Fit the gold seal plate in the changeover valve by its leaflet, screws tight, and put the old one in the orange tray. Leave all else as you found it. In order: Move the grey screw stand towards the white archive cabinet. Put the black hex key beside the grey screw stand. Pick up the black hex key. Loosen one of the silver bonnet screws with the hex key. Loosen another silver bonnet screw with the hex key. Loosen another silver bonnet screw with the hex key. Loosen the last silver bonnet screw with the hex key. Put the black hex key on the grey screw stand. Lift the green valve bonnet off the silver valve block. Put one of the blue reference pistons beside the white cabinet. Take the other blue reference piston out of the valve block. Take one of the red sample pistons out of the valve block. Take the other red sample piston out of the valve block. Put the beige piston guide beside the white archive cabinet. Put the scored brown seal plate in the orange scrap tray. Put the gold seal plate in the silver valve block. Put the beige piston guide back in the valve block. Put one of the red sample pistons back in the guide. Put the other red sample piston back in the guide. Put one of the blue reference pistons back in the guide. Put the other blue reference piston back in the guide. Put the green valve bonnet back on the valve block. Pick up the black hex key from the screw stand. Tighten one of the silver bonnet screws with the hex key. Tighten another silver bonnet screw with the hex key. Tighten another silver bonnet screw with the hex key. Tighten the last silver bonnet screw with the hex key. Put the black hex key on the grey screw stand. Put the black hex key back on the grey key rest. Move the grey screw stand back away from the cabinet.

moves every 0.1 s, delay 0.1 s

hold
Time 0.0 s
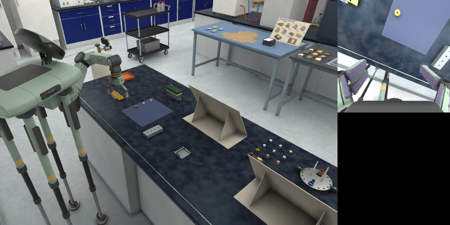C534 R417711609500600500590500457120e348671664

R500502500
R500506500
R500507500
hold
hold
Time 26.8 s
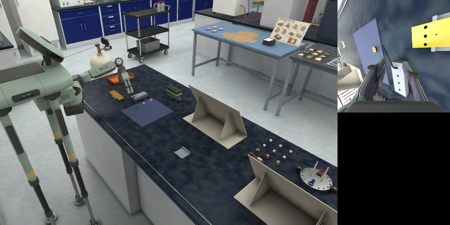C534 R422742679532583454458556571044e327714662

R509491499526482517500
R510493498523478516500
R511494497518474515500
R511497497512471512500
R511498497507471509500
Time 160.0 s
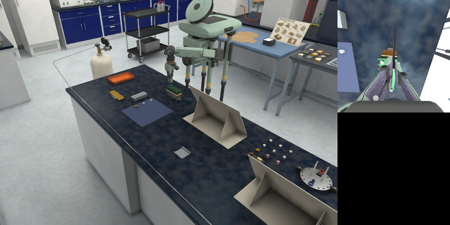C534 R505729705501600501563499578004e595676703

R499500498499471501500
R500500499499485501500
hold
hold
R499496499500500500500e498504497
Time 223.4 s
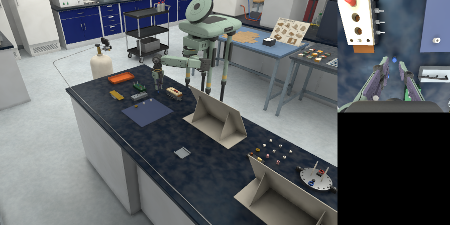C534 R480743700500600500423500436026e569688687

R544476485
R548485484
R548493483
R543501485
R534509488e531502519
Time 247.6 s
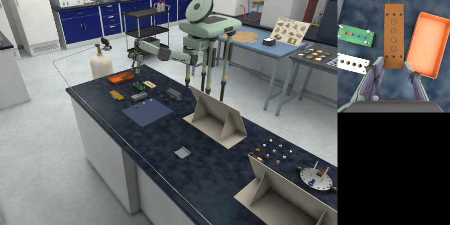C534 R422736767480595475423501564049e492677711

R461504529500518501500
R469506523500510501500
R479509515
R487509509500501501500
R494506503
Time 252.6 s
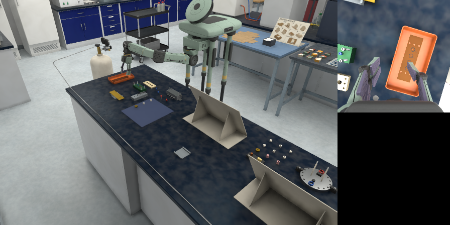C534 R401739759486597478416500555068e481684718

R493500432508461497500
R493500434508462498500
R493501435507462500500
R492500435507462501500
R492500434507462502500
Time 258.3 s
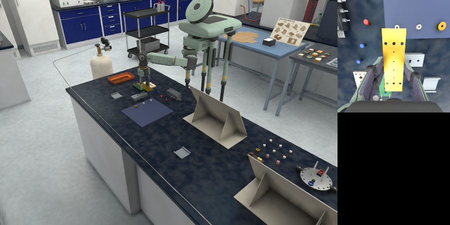C534 R455734690499600499423499436049e542685686

R565500499
R564500499
R564500499
R562500499
R560501499
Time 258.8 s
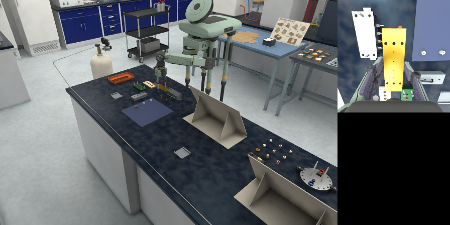C534 R488735690499600499423499436049e575686689

R552504499
R542507500
R528509500
R517510499
R508511499
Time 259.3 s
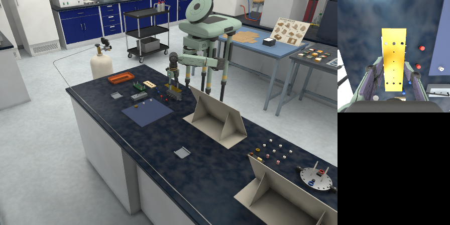C534 R510738690500600500423500436049e598692699

R502510500
hold
hold
hold
R500500500
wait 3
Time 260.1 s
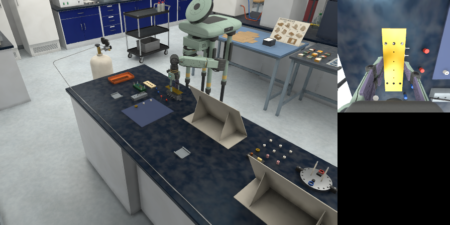C534 R512741690500600500423500436049e600694700

hold
R500499501
R500500501
R500503500
R500505500
R500505500
R500505500
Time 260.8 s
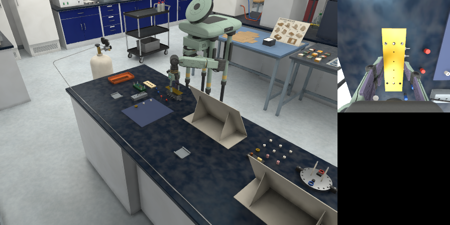C534 R512743690500600500423500436049e600695700

R500499500
hold
hold
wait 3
R499498500
R499497500
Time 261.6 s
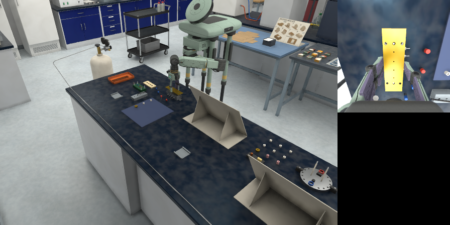C534 R512742690500600500423500436049e601695700

R500496500
R500497500
R500498500
hold
hold
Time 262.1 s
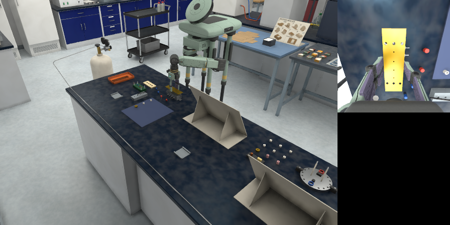C534 R511741690500600500423500436049e600694700

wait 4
R501501500
R501503500
R500504500
R500505501
R500505501
R500498500
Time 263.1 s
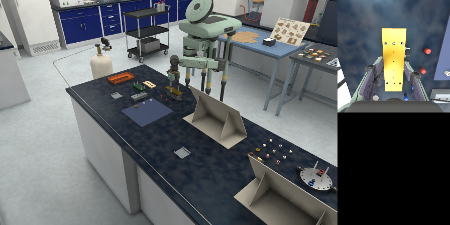C534 R512743690500600500423500436049e601695700

hold
hold
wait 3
R500498500
R500497500
R500496500
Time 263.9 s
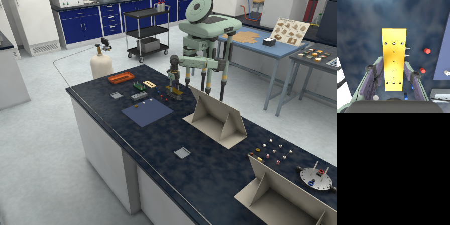C534 R512742690500600500423500436049e601695700

R500497500
hold
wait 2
R500499500
R500499500500499500500
hold
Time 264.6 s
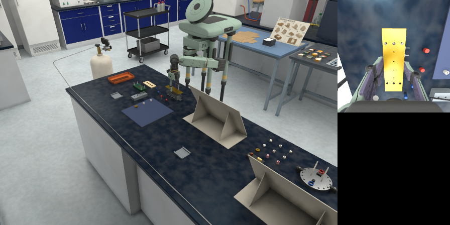C534 R512741690500600500423500436049e600694700

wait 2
R499500500
R499500501499501500500
R499502501
R500504500
R500506500
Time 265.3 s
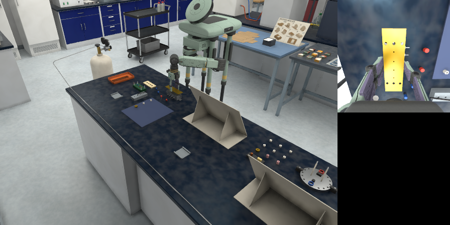C534 R511742690500600499423499436049e600694700

R500505500
R500499500
hold
hold
hold
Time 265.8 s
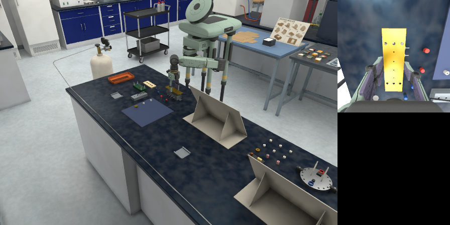C534 R511742690500600499423499436049e600694700

hold
R500500500
R501499500
R501497500501500500500
R501496500
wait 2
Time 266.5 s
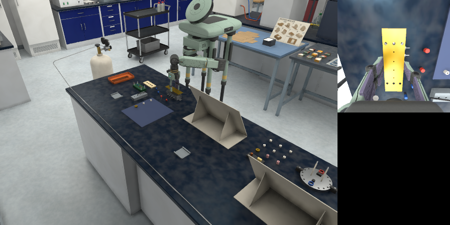C534 R512741690500600500423500436049e600694700

hold
R500499500
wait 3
R500500499
hold
R500501499
R500503499
R500504500
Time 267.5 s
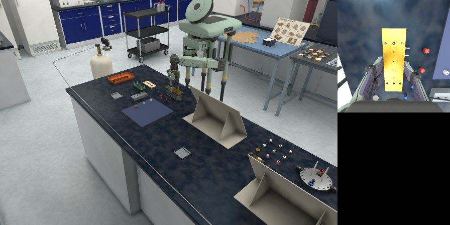C534 R512741690500600500423500436049e600694700

R500505500
R500499500
R500499500
hold
hold
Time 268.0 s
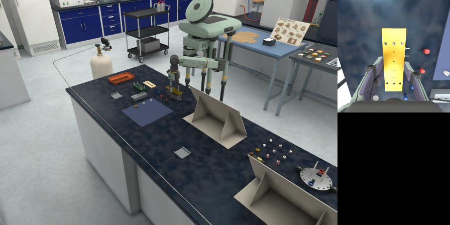C534 R512742690500600500423500436049e600695700

hold
hold
R500498501
R500496502
R500496501
hold
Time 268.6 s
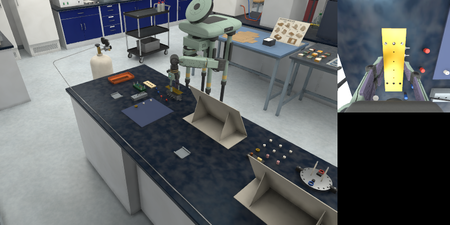C534 R512741690500600500423500436049e601694700

hold
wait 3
R499500500
R499501499
R499503499
R500505500
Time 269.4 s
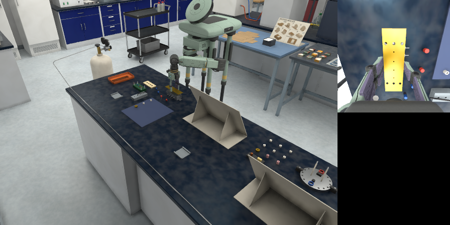C534 R511742690500600500423500436049e600694700

R500505501
R500500500
hold
hold
hold
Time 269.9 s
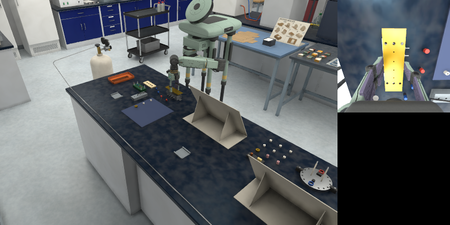C534 R511742690500600500423500436049e600695700

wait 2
R501498501500499500500
R502497502
R501497501
R500497500
R500498500
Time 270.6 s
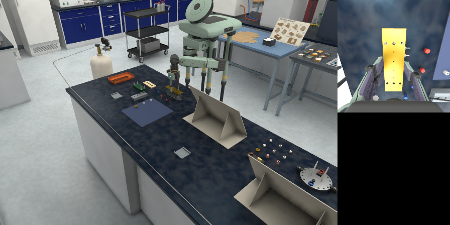C534 R512741690500600500423500436049e601694700

hold
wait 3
R500501500
R500503500500501500500
R500505500
R500505500
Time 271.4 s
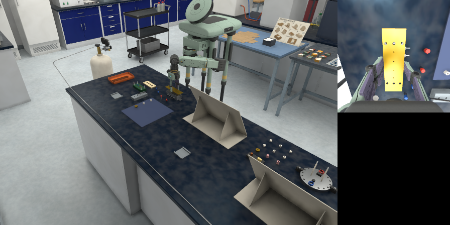C534 R512742690500600500423500436049e601695700

R501505500
R501505500
R500505500
R500505500
R500504500
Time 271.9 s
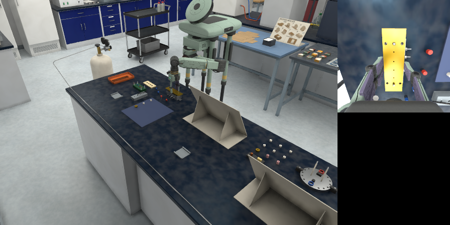C534 R512745690500600500423500436049e601696700

hold
hold
R500500500500500500511
hold
hold
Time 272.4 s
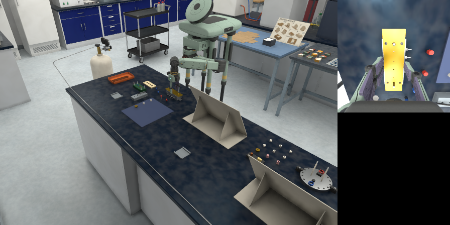C534 R512746690500600500423500436054e601697700

hold
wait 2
R500496500500500500508
R500491500
R500486500
R498484502
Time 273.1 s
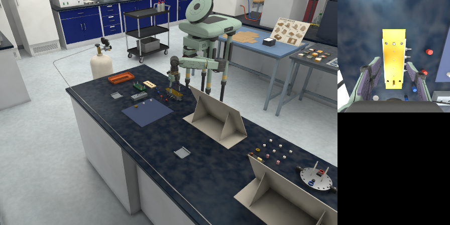C534 R512744690500600500423500436068e601696700

R489483510
R478483520
R466488532
R457494540
R453499543
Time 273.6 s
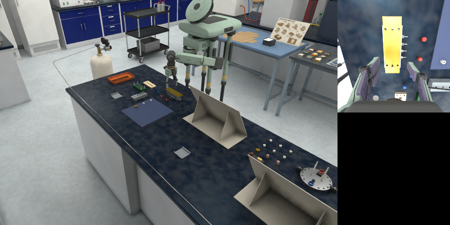C534 R503736698500600500423500436068e593689696

R452500544500500500500
R452501545
R452501545
R451502544e432502490
R453503542e432507494
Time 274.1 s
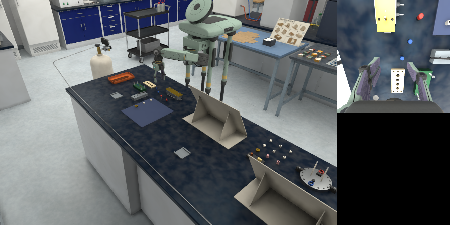C534 R478736722501600499423500436068e561679689

R459508538
R468511531
R479513519
R487513510
R494509504
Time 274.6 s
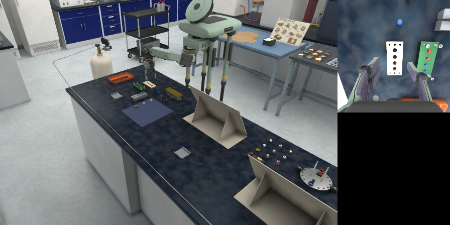C534 R459740739501600499423500436068e533680689

hold
hold
hold
hold
R500509500
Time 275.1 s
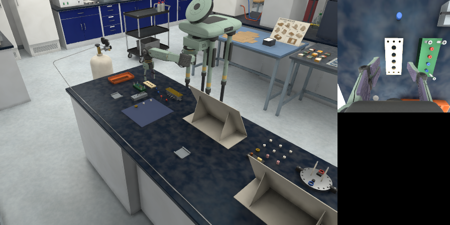C534 R457742740500600500423500436068e531681689

R501518500
R501524500
R500526499
R500522500
R500517500
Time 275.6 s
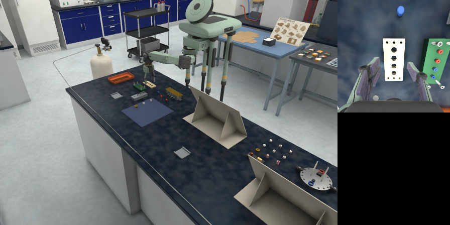C534 R458751740500600500423500436068e531685688

R500508500
R500502500
hold
hold
R500500500500500500460
R500500500500500500460
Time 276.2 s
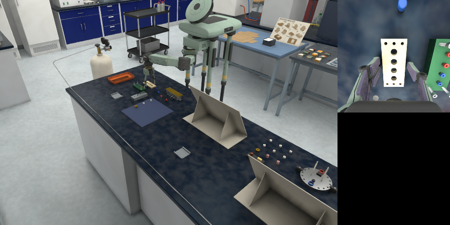C534 R458756740500600500423500436068e530687687

R500500500500500500460
R500500500500500500460
R500500500500500500490
R500500500500500500490
R500500500500500500490
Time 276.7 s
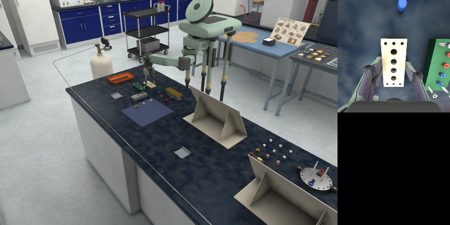C534 R458756740500600500423500436056e530687687

hold
hold
hold
R500497499
R500493499
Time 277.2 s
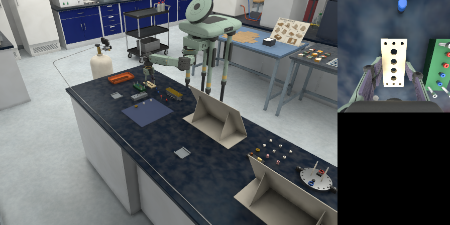C534 R458756740500600500423500436055e530687687

R500490500
R501486500
R505479496
R511472490
R521470480
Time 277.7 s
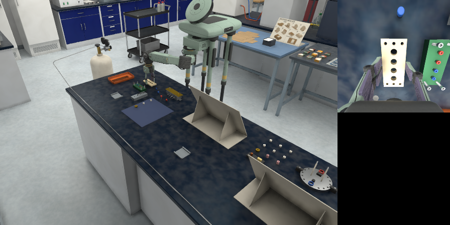C534 R458749739500600500423500436055e532684688

R532471471
R539477464
R542483462
R543488460
R544492459
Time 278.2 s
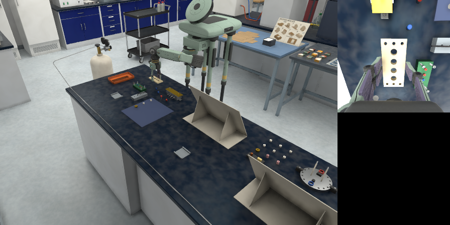C534 R475736724499600500423499436055e557682687

R545495458
R544498460
R544501460e551508519
R541502462e547499523
R535505468e536500520
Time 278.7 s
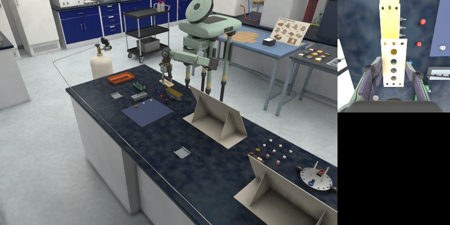C534 R498733703500600500423500436055e587689693

R528508474
R519510482
R511510489500499500500
R505511495
R501510499
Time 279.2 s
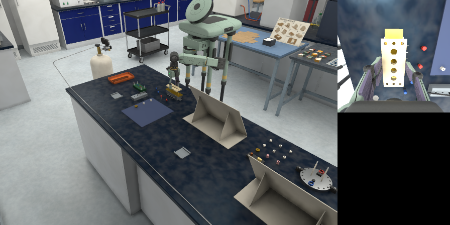C534 R512737691500600500423500436055e600692700

R500506500
hold
hold
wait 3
R499500500500501500500
R499501499
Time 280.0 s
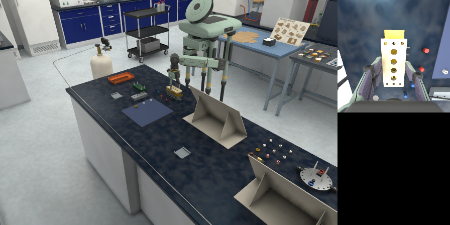C534 R512740690500600500423500436055e601694700

R499503499
R500504500
R500504500
R500504500
R500505500
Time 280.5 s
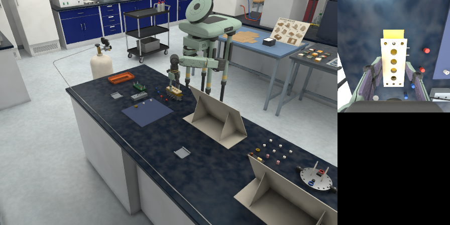C534 R512742690500600500423500436055e601694700

R500505500
R500505500
R500505501
R500505500
R500503500
